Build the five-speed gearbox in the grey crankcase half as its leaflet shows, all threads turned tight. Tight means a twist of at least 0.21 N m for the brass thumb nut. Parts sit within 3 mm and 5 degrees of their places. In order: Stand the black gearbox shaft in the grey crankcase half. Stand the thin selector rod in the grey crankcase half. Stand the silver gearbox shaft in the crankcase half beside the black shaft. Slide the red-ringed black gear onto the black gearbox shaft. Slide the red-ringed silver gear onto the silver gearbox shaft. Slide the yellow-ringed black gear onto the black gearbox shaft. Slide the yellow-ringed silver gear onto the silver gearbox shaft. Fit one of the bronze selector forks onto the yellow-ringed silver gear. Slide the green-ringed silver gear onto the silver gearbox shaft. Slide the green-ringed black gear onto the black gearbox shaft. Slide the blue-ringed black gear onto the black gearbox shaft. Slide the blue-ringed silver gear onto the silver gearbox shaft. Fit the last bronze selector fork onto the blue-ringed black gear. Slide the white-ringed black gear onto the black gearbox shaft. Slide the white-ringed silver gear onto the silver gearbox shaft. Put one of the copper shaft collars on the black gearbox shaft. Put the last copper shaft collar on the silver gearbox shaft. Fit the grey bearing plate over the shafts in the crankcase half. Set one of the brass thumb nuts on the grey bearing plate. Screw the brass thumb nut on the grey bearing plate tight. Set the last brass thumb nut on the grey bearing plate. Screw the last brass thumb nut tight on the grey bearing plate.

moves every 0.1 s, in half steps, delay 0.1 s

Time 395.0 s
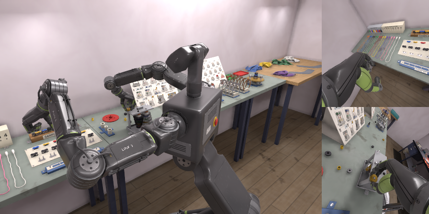C524 R446649579500600501587500549018t513531623i526564626m507564625r490542556l478542551e497585575 L385607441500599517600500499023t517480607i516427608m506456574r490460566l478461560e447599377

hold
Rt506520493i498486495m499489495
Rt501502500i500498500m500499500
Rt499498500i501501500m500502500
Rt499496500i500503500m500504500
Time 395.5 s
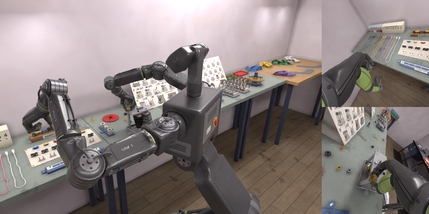C524 R446649578500600500587500549020t514531624i524567626m507565625r490542556l478542551e497585575 L385607441500599517600500499023t517480607i516427608m506456574r490460566l478461560e447599377

Rt500490500i499506499m500508500r500499502l500499501
Rt501491500i499505498m500508499r500500504l501498503
R502498500500500500500t502494501i499504499m500505500r500499503l501498506
Ri499501499m499500500r500499506l500500504
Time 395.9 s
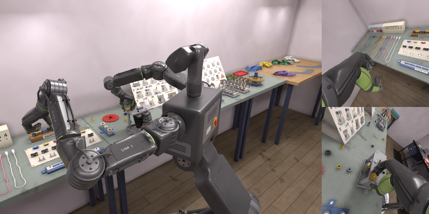C524 R446649577500600500587500549035t513523624i524573626m507573626r490542558l478541552e497585575 L385608440500598517600500499023t517480607i516427608m506456574r490460566l478461560e447599377

Ri500499500l500500502
Ri500498500r500499505l500500502
R504498502r500500502
Rr500500502
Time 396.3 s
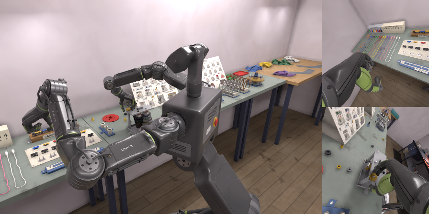C524 R446649577500600500587500549037t515521625i524574625m506573625r490540564l478540557e496585575 L385607441500599517600500499023t517480607i516427608m506456574r490460566l478461560e447599377

Rl500500502
R504488502
R504468500l501500501
R504450500500496500500
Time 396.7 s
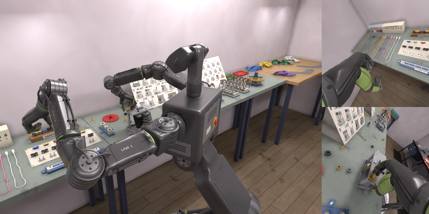C524 R446648578500600500587500549037t515521625i524573625m506573625r490540566l478540559e497585575 L385607441500599517600500499023t517480607i516427608m506456574r490460566l478461560e447599377

R504444502500490500500
R512454505500482500500t500497500i500502500m500502500
R522472509500472500500e529462513
R535488516500464500500e541452518
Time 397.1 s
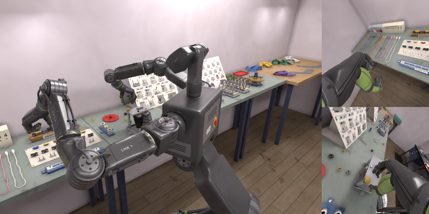C524 R447638578500600500582500557039t515520625i524574625m506574626r490540566l479540559e499579575 L385607440500598517600500499023t517480607i516427608m506456574r490460566l478461560e447599377

R549494524500462500500e553458532
R561498531500464500500e566468543
R572500537500464500500
R580502543500464500500
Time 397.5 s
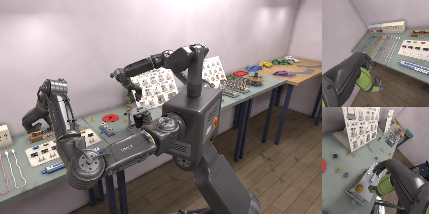C524 R458637584500600500563500578041t515518625i524575625m506575626r490540566l479540559e511570582 L385607441500598517600500499023t517480607i516427608m506456574r490460566l478461560e447599377

R590504546500462500500
R594506548500464498500
R598508550500466498500
R598510550500468500500
